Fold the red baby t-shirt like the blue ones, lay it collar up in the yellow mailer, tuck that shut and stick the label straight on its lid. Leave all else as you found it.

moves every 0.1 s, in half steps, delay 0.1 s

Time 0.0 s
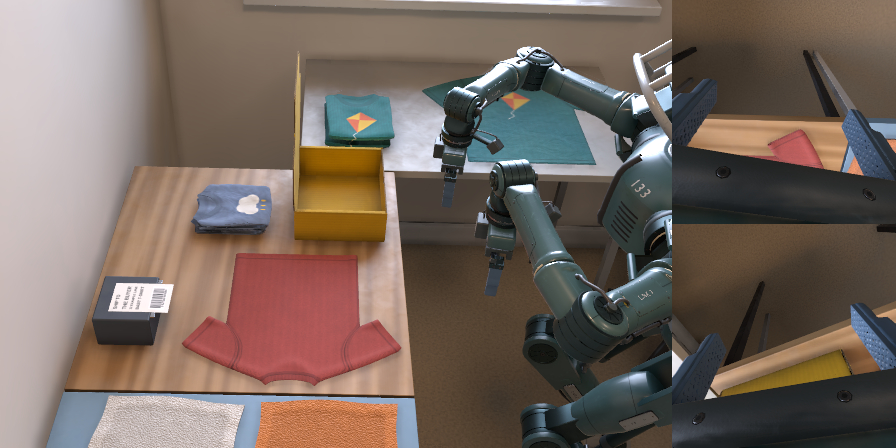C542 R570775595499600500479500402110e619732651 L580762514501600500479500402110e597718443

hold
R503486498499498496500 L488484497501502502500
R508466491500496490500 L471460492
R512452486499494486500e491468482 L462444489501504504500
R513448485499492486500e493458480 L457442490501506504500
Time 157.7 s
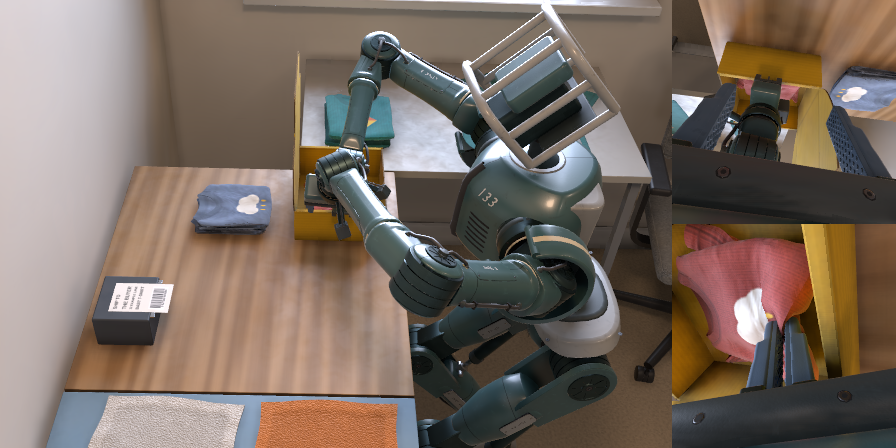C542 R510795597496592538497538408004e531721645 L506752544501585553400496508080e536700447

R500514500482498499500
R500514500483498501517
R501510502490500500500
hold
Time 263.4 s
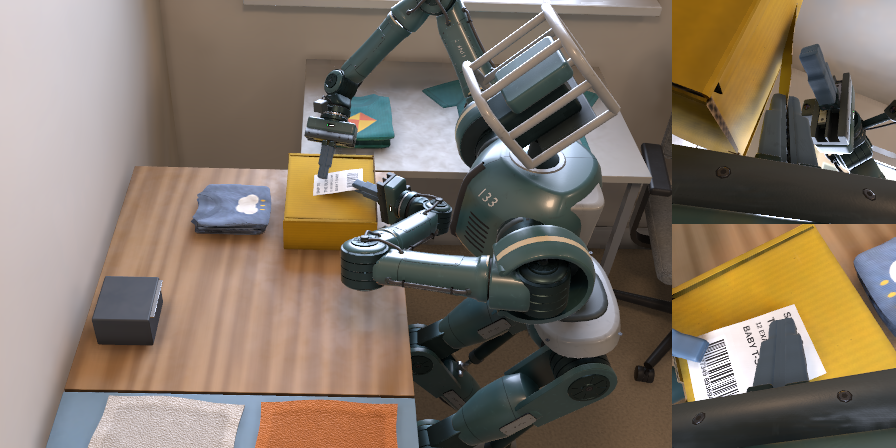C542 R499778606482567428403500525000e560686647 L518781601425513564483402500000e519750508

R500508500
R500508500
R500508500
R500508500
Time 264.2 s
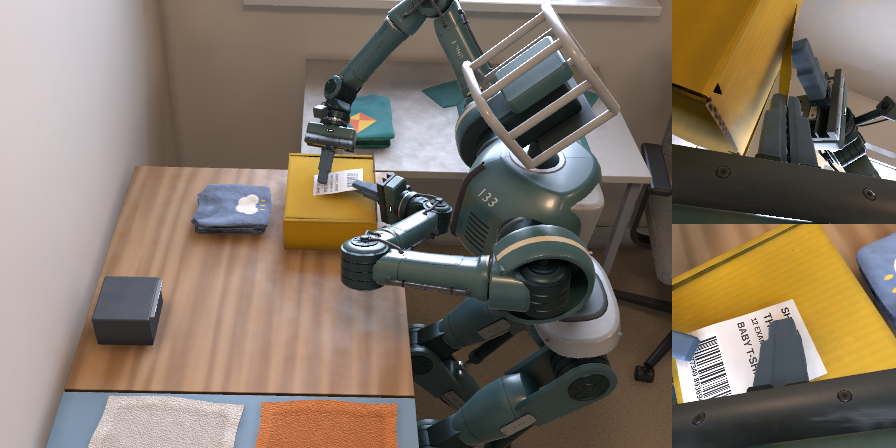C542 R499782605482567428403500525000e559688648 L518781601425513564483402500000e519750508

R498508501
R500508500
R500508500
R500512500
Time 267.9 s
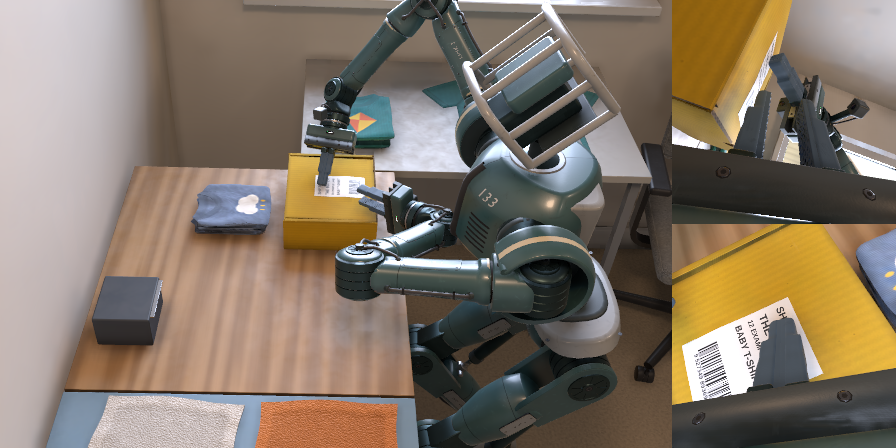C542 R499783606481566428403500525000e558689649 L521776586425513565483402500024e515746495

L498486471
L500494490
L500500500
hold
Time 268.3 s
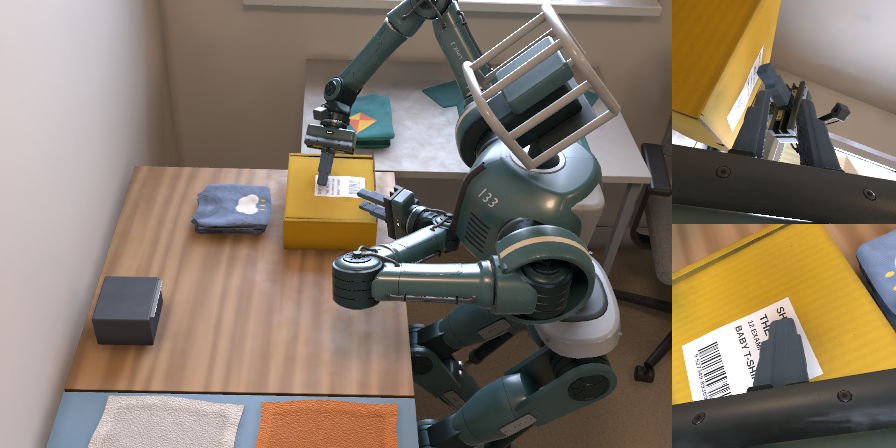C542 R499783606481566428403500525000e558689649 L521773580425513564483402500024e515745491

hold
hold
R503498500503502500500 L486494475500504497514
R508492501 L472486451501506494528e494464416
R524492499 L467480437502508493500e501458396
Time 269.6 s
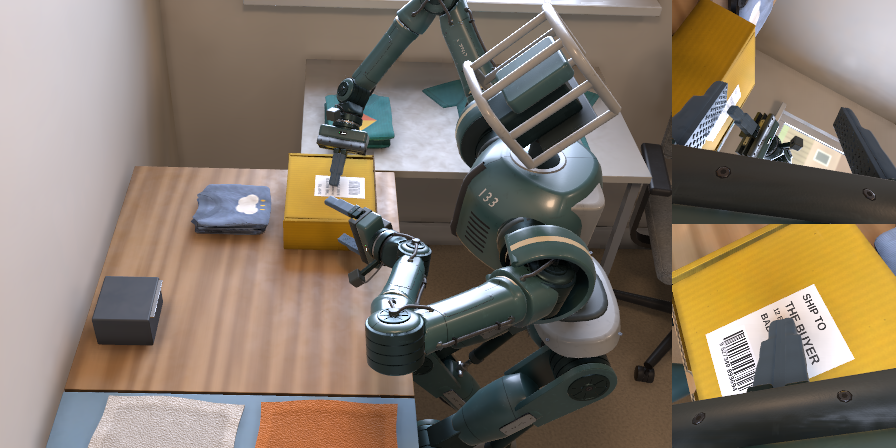C542 R506783606480566428403499526000e563688650 L505764550437521575469405501102e530727439

R501512502503500498500 L470484445502508493500e565486427
L482490466502506496500
L491496489
hold
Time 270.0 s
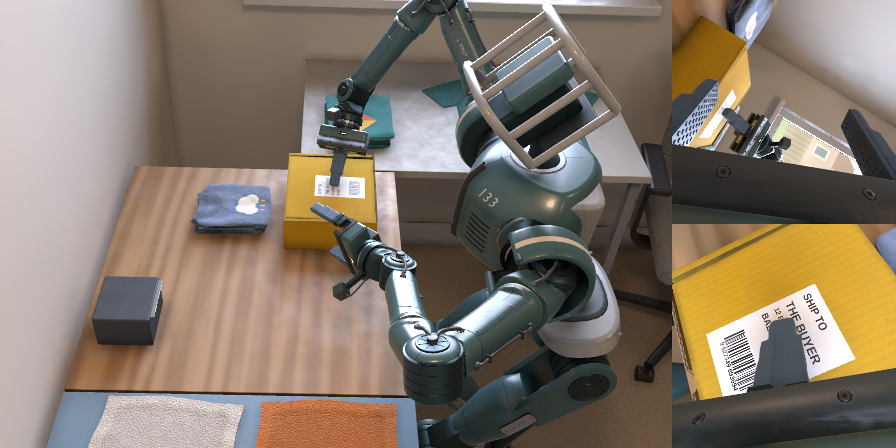C542 R506783605480567428403499525000e563687650 L501761542441522578466406500108e539725429

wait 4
L498502501
hold
hold
hold
R501504502502500496500
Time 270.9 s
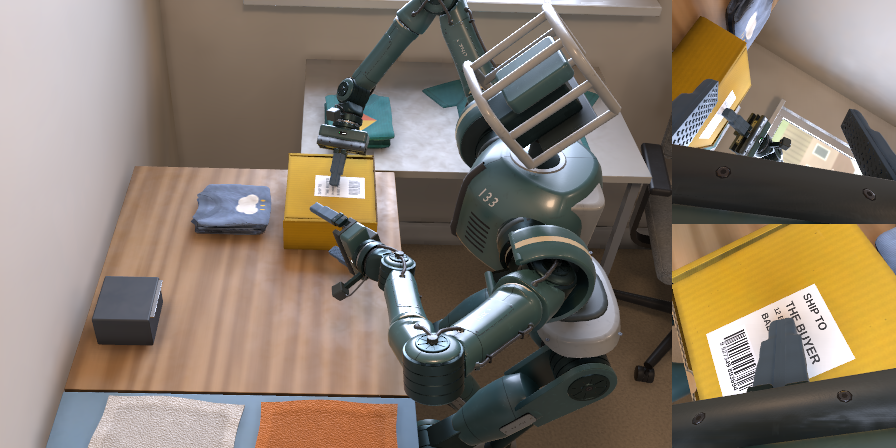C542 R506783606480567428403499525000e563687650 L501761542441522578466406500108e539725429

R508500501
R523498500 L498500501
R537500499
R530506500
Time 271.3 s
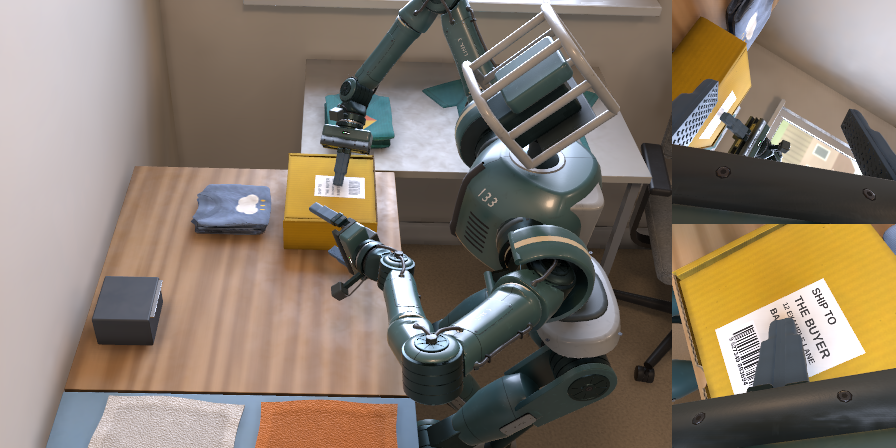C542 R511783606481568429403500526000e566686650 L501761542441522578466406501108e539725429

R516514501
R506516501
R501518502
hold
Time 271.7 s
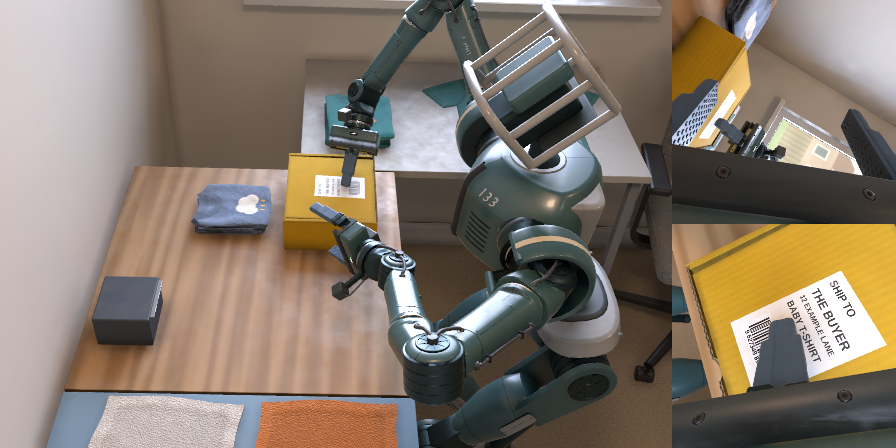C542 R513783605481567428403500525000e567686651 L501761542441522578466406500108e539725429

R500518503
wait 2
R501506502505500496500
R504494502
R514490499
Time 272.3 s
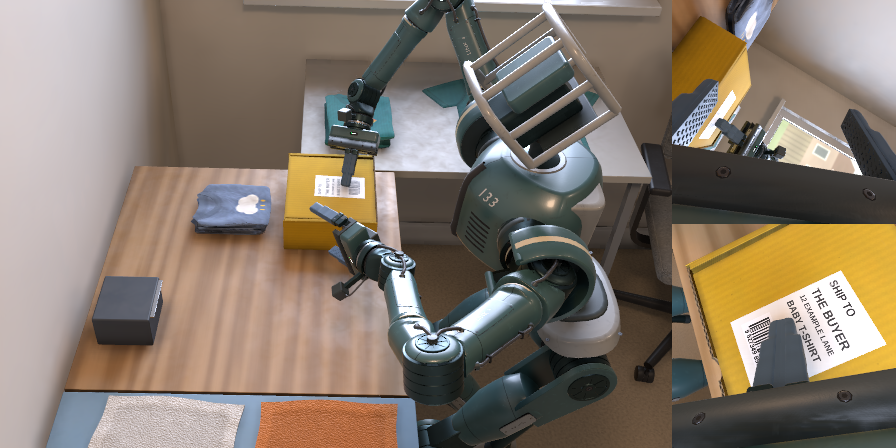C542 R513783606482567428403501525000e567685650 L501762542441522578466406501108e539726429

R526490501
R531498501e525494506
R530506500
R519512498
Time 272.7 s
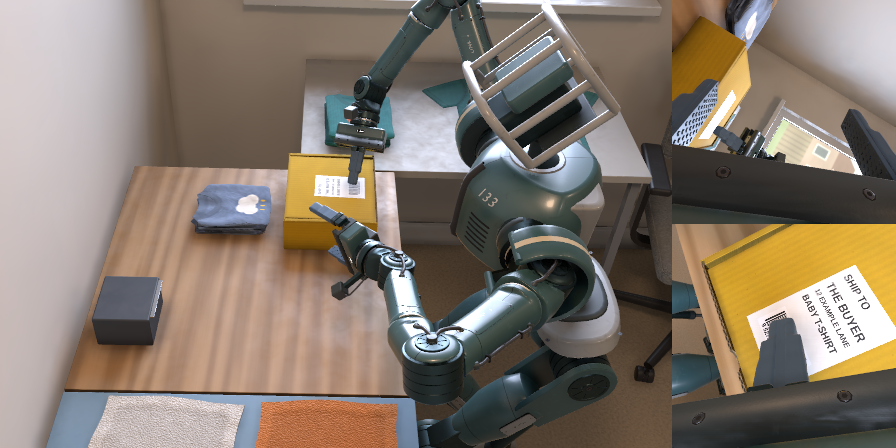C542 R518782606482568429403501525000e572683650 L501761542441522578466406501108e539725429

R507514500
R503512500
R501512502
hold
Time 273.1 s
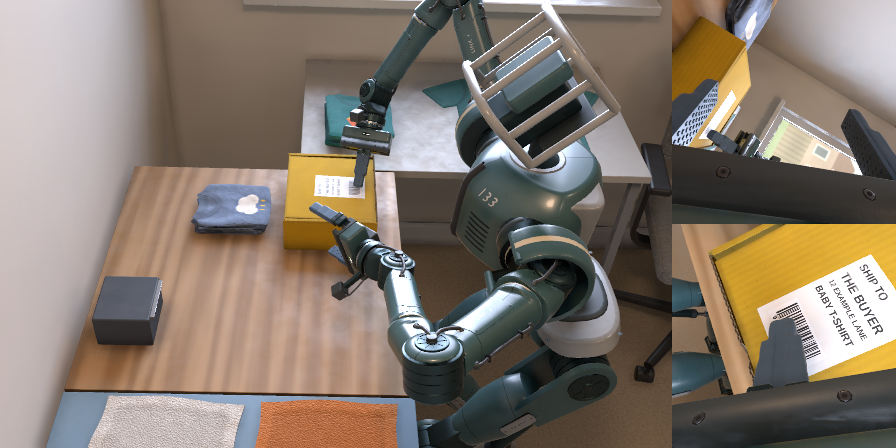C542 R520783606482568429403501525000e572684651 L501761542441522578466406500108e539725429

hold
hold
R500496503
R499480506
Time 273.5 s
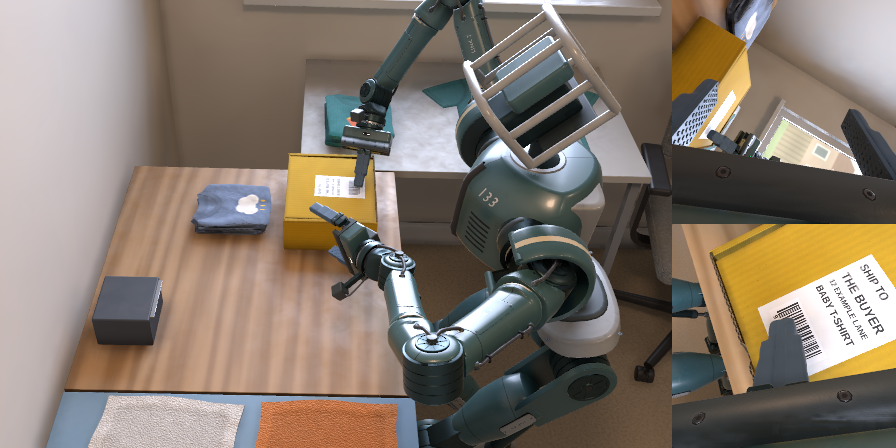C542 R520783606482568429403501525000e572684651 L501762542441522578466406501108e539726429

R498466504
R496462508500500500540
R489466521500500500540
R481468535498500501540
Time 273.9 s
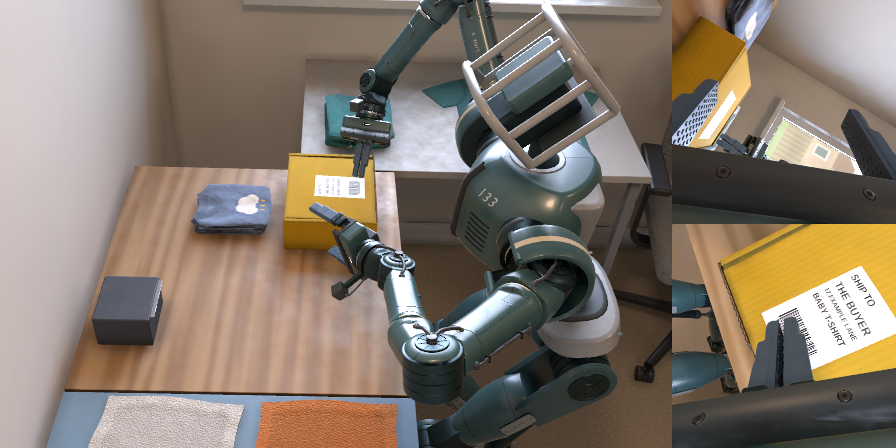C542 R519776608482568429403501525012e575679647 L501761542441522578466406501108e539725429

R479470541498500501540
R478470544496500501540
R478470544496500501540
R479472541496500501540
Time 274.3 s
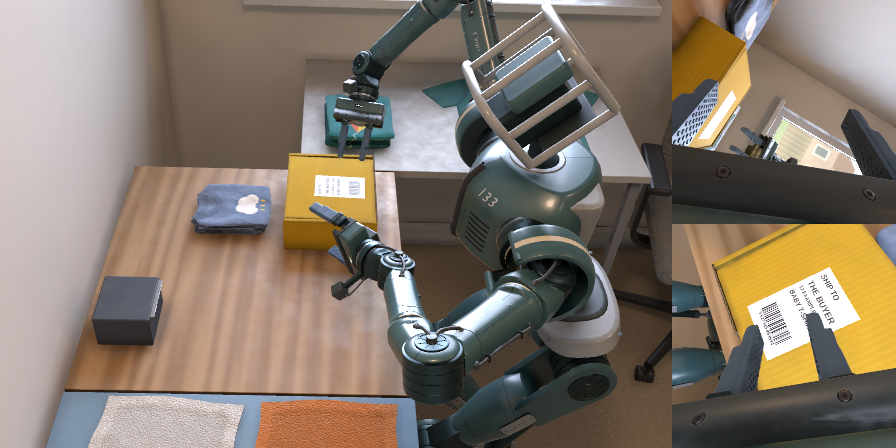C542 R515769618482566427403501525048e575679646 L501761542441522578466406501108e539725429

R479472541498500501540
R477470543498500501540
R478470544498500501540
R480472543496500501535
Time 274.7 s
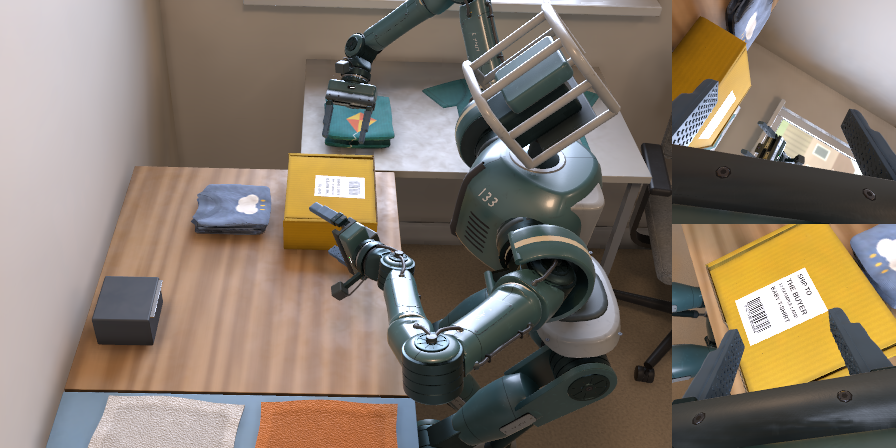C542 R510763627481565426403500525084e575679647 L501761542441522578466406501108e539725429

R479470541
R477470543e495514514
R477470543498500501500e495514514
R480474540497500502500
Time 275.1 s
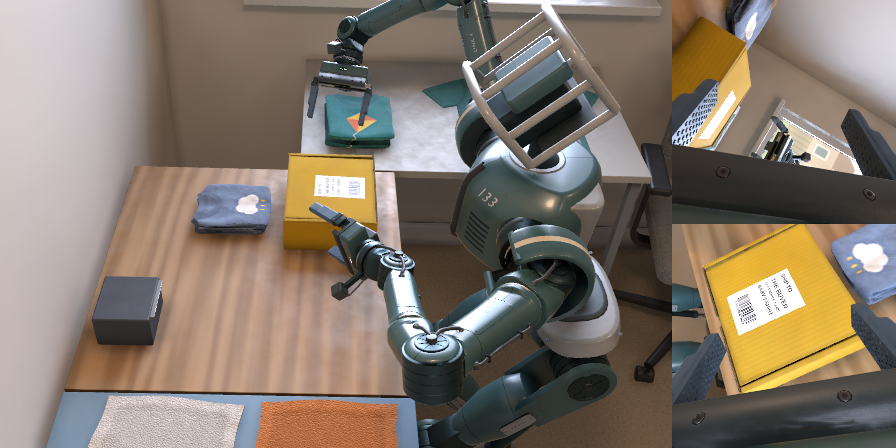C542 R505756636481563425403501525110e573682650 L501761542441522578466406501108e539725429

R488484524
R496494508
hold
hold
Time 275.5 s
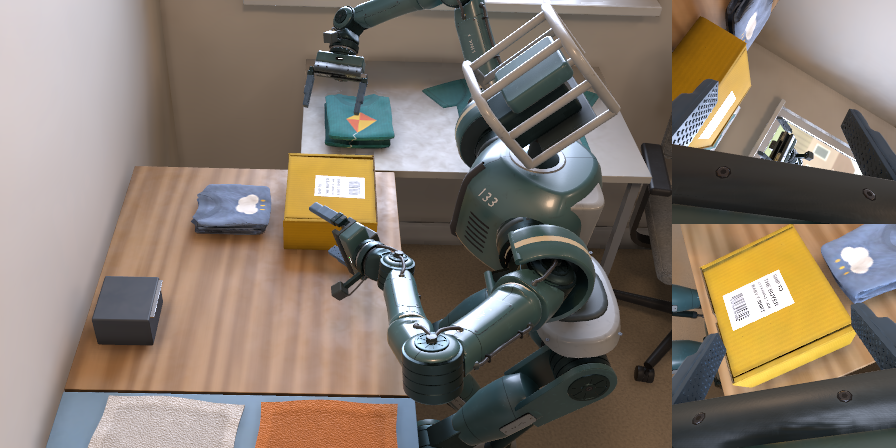C542 R504754639481563424403500525110e573683650 L501761542441522578466406501108e539725429

hold
hold
R497500500
R496500498
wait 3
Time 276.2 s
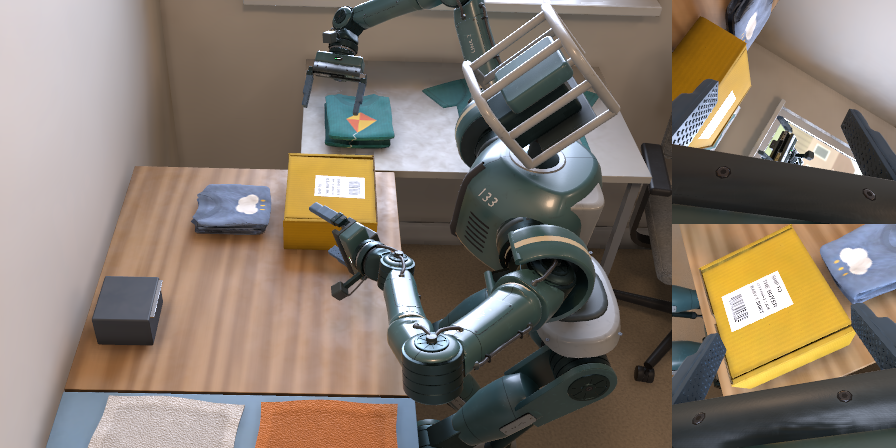C542 R503754639481563424403500525110e572683650 L501761542441522578466406501108e539725429

hold
hold
hold
hold
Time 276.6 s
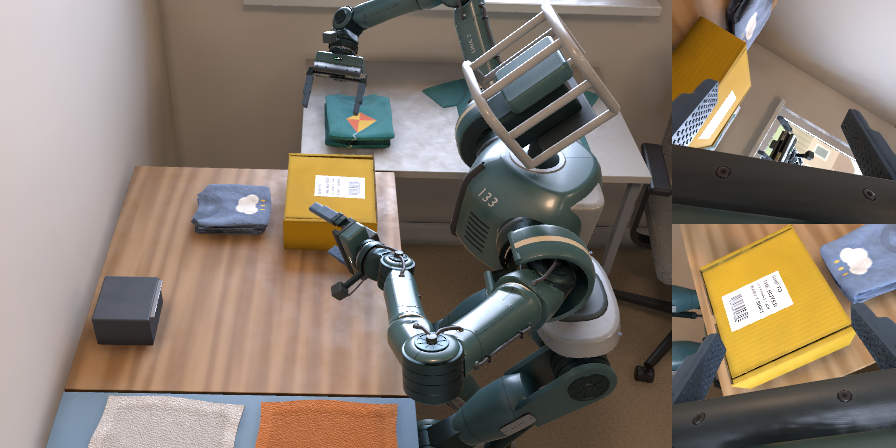C542 R503754639481563424403500525110e572683650 L501761542441522578466406501108e539725429

hold
hold
hold
hold
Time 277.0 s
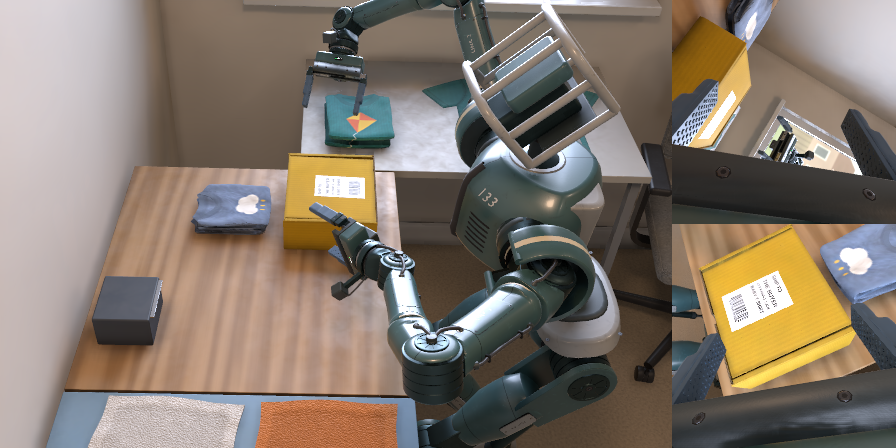C542 R503754639481563424403500525110e572683650 L501761542441522578466406501108e539725429

done
